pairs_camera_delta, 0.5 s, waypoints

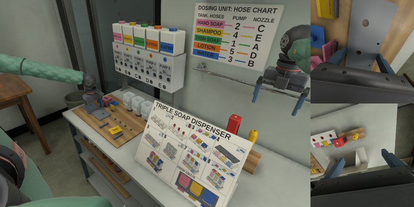R 404 5 603, 0 86 52, 73 35 -59, 110. L -401 37 1182, 0 85 52, -67 38 -63, 87. Base. Camera 669, 0 -85 -52

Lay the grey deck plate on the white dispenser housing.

R: position x=+0 y=+0 z=+0 | L: position x=+46 y=-43 z=-62 rotation rx=+0.0 ry=+1.0 rz=+0.4 grip=-10 | base forward=+0 left=+0 turn_left=+0.0
